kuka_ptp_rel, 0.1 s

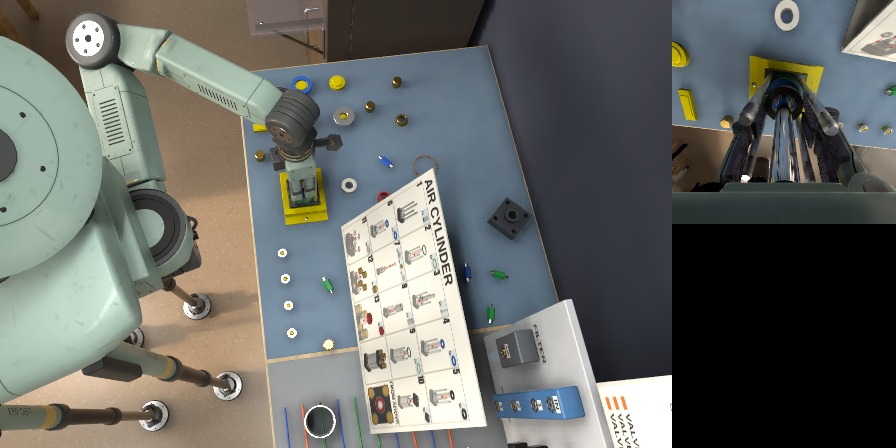R joints -88 105 70 139 65 91 -46, 508 68 918, 0 0 -100, -15 -99 0, 46. Torso joints 617. Base. Camera 368 -358 1938, 16 29 -95, 91 -42 2

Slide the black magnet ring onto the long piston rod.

GRIP(39.8)
